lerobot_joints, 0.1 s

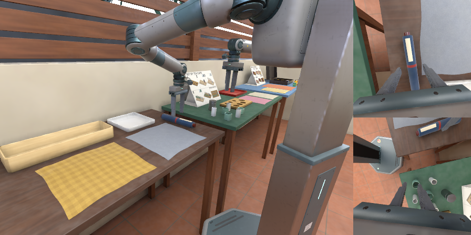R joints 70 35 -86 126 -108 93 0, 454 -124 219, 0 0 -100, 100 0 0, 38. L joints 71 35 -104 99 70 -69 -84, 555 181 75, -1 0 -100, -44 90 0, 76. Torso joints 880. Base. Camera -407 723 430, 82 -46 -33, -47 -88 4
{"right_j1.pos": 69.9, "right_j2.pos": 35.4, "right_j3.pos": -86.1, "right_j4.pos": 126.2, "right_j5.pos": -107.9, "right_j6.pos": 93.2, "right_j7.pos": -0.4, "right_grip.pos": 29, "left_j1.pos": 71.1, "left_j2.pos": 35.2, "left_j3.pos": -103.8, "left_j4.pos": 99.1, "left_j5.pos": 69.6, "left_j6.pos": -68.9, "left_j7.pos": -84.0, "left_grip.pos": 59, "t1.pos": 880.1, "forward.pos": 0.0, "left.pos": 0.0, "turn_left.pos": 0.0}

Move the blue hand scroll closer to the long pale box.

{"right_j1.pos": 69.9, "right_j2.pos": 35.4, "right_j3.pos": -86.1, "right_j4.pos": 126.2, "right_j5.pos": -107.9, "right_j6.pos": 93.2, "right_j7.pos": -0.4, "right_grip.pos": 29, "left_j1.pos": 67.6, "left_j2.pos": 33.8, "left_j3.pos": -104.5, "left_j4.pos": 94.8, "left_j5.pos": 67.3, "left_j6.pos": -65.8, "left_j7.pos": -85.4, "left_grip.pos": 59, "t1.pos": 880.2, "forward.pos": 0.0, "left.pos": 0.0, "turn_left.pos": 0.0}
